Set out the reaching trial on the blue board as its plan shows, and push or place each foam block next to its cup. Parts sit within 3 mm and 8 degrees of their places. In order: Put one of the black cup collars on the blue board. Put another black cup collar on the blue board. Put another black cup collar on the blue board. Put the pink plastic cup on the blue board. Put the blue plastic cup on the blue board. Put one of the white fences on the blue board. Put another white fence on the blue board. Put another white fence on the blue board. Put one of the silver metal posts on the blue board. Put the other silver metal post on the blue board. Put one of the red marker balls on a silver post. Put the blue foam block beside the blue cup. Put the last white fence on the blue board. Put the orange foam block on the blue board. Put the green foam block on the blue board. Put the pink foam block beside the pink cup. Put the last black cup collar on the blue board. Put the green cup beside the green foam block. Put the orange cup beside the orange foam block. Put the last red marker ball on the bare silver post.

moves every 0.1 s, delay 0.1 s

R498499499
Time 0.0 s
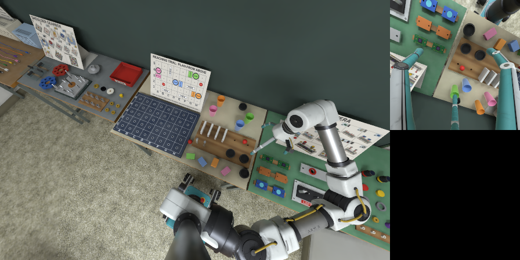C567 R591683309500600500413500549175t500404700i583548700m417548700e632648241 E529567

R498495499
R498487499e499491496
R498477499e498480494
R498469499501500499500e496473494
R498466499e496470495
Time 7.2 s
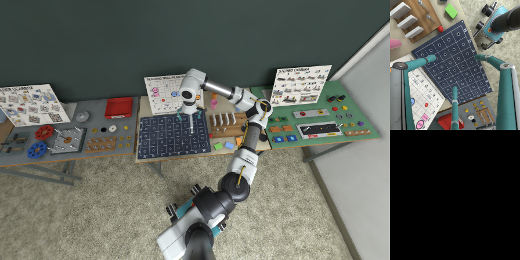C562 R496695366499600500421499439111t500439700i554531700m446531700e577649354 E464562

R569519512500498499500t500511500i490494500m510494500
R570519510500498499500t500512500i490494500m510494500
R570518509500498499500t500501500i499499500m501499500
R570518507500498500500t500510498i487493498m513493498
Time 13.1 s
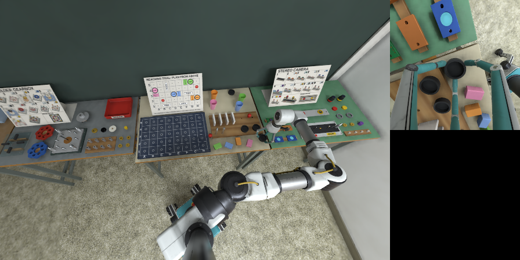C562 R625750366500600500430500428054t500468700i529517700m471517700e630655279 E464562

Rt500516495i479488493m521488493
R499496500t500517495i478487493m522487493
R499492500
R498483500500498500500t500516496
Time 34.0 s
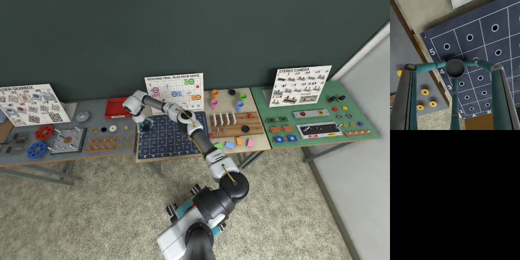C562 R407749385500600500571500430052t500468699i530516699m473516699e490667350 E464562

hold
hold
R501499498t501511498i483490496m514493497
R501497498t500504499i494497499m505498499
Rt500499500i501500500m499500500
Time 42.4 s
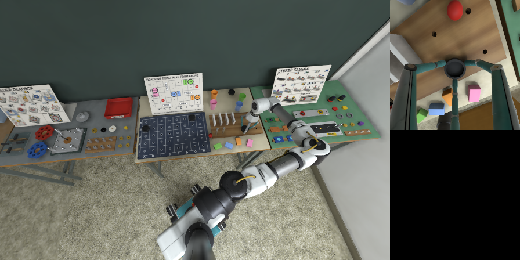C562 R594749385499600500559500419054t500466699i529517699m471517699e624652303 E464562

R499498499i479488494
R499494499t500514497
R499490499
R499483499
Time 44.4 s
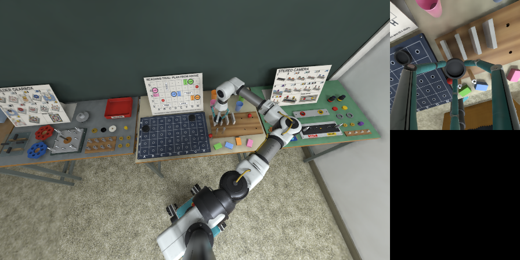C562 R537728393500600500569500428052t500468698i528517699m472517699e604654334 E464562

R426499493501495500500
R426498491501495501500e455502533
R427498488500495501500
R427498487500495500500
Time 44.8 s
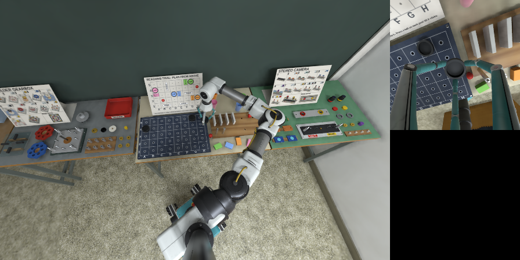C562 R514728391500600500573500432052t500468698i529517699m472517699e590656346 E464562

R427498484500495500500
R428498482500496500500
R428499480500496501500
R429500478500496501500
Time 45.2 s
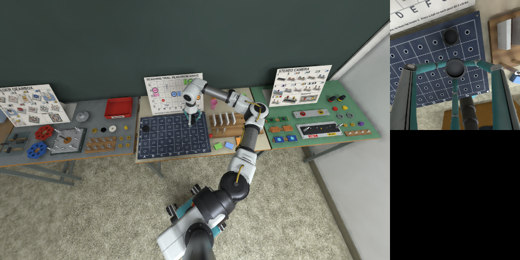C562 R491728387500600500577500436052t500468698i529517699m472517699e573657355 E464562

R430502477501495501500
R433507476501495500500
R438512476501496500500
R448520478500496500500e455508506
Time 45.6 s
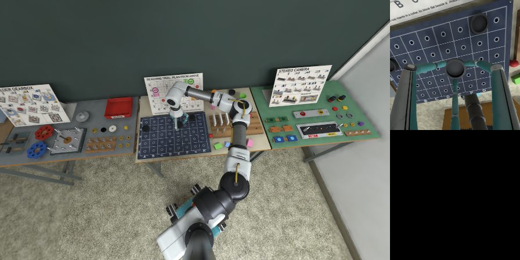C562 R469729381500600500580500440052t500468698i529517699m472517699e555658361 E464562

R459526481500497501500
R474529487500497501500
R485528492
R494522496
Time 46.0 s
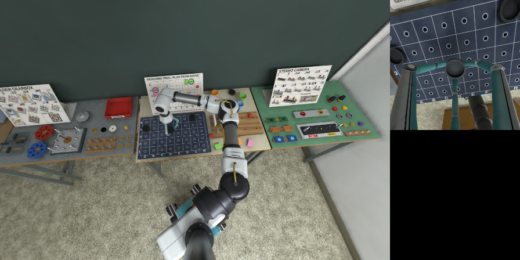C562 R454736375500600500582500443052t500468698i529517699m472517699e542661363 E464562

R498516498
hold
hold
hold
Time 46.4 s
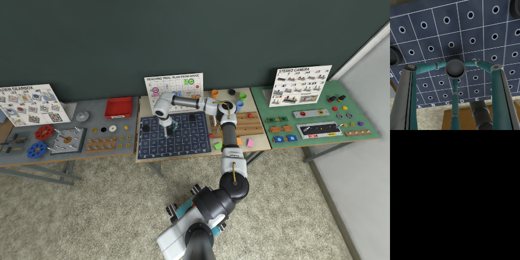C562 R453743374500600500582500443052t500468698i529517699m472517699e541664363 E464562

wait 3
R500499498
hold
Ri478489494m521488494
hold
hold
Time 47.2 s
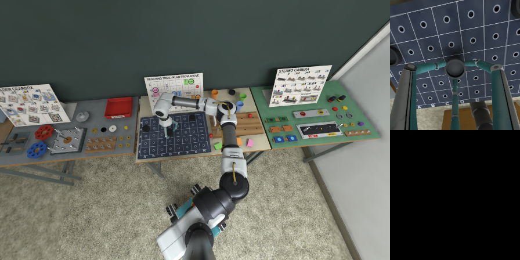C562 R453743374499600500582500443052t500468698i528517699m472517699e541664363 E464562

R500500499
R500501500
R500503501
R500504500
R500505500
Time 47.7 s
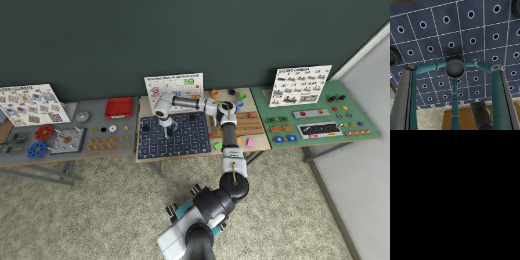C562 R453744375499600500582500443052t500468698i528517699m472517699e541665363 E464562

R500505499
R500505499
R500505498i480488494
R500505498
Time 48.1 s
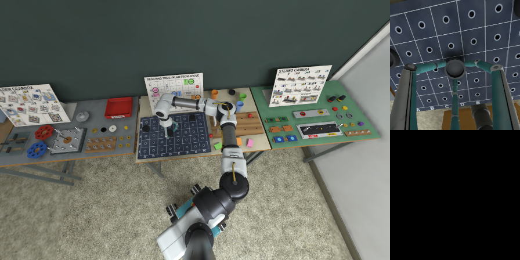C562 R453746375499600500582500443052t500468698i528517699m472517699e541665362 E464562

R500505498
R500504499
R499503499
hold
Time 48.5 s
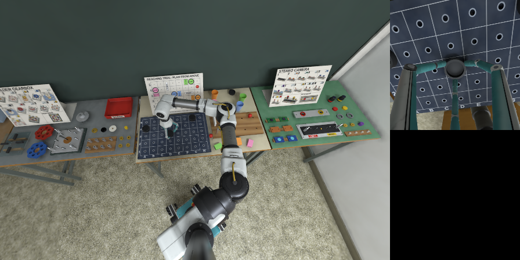C562 R453748375499600500582500443052t500468698i528517699m472517699e541666362 E464562

hold
R500499499t500510498i484491496m516491496
R500497499t500503499i495497499m506497499
Rt500499500i501500500m499500500
Rt500499500i501501500m499501500
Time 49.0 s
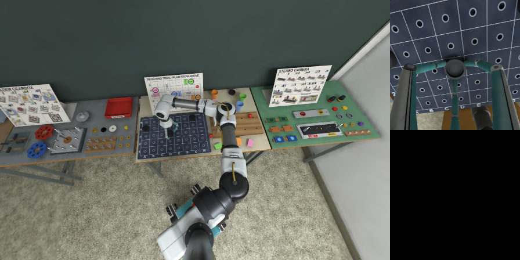C562 R453748375499600500582500443054t500467698i529517699m471517699e541666362 E464562

R500497498t500499500i501501500m499501500
Rt500498500i502501500m499501500
R500495498t500494500i505503500m495503500
R500491499t500493500i506503500m494503500
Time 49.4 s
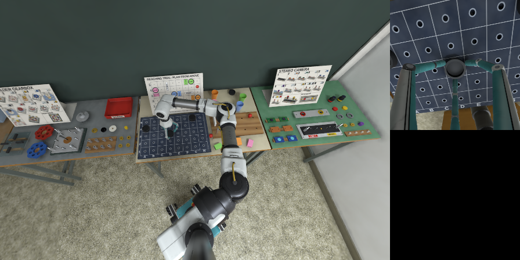C562 R453748375499600500582500443059t500465698i531519699m469518699e541666362 E464562

R502481500t500495501
R506472504
R521470514500501499500
R536474525500502499500
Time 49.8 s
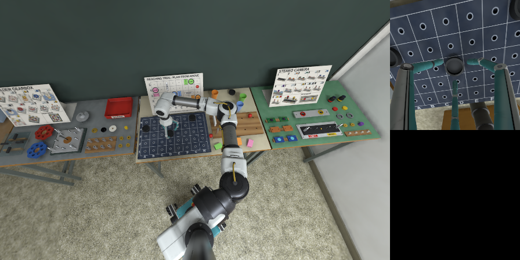C562 R454742376499600500582500443071t500458699i536521699m464521699e542664363 E464562

R549481535500503499500t500499500
R556486539500504500500
R559487542
R560488542500503500500
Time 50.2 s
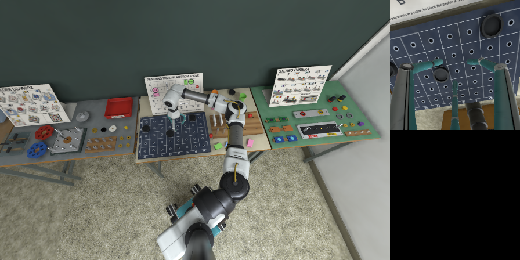C562 R469736387500600500581500441071t500457699i536521699m464521699e553661362 E464562

R560488542500503500500
R560488542500504500500e535491490
R560488542501504499500
R560488542501504499500
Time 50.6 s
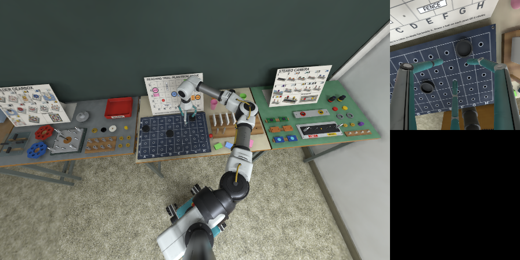C562 R488733400499600499578500438071t500457699i536521699m464521699e565659358 E464562

R560489542
R560488542500503500500
R560488543500503500500
R559488542501504500500
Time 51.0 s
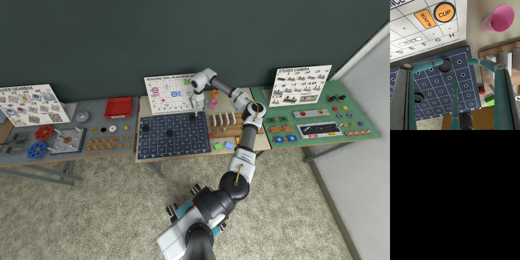C562 R507729415500600499576500435071t500457699i536521699m464521699e573657355 E464562

R558488541
R556489539501503499500
R551490535500503499500
R544493530500503499500
